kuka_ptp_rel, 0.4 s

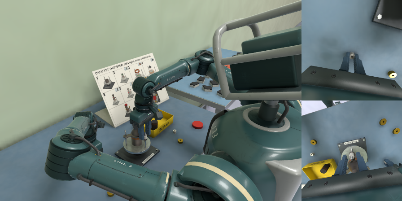R joints 106 15 -98 97 -75 85 -100, 416 -4 129, 0 -1 -100, 0 100 -1, 28. L joints 101 25 -119 74 -73 70 -46, 555 165 17, 0 1 -100, -100 -1 0, 14. Torso joints 356. Base. Camera -29 497 672, 55 -67 -50, -77 -64 0

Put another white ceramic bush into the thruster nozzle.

R: PTP_REL {A1 2.72, A2 5.35, A3 2.38, A4 4.87, A5 2.46, A6 2.93, A7 0.09}
L: PTP_REL {A1 3.39, A2 0.45, A3 2.11, A4 1.44, A5 1.16, A6 4.00, A7 -5.05}
L: GRIP(9.1)
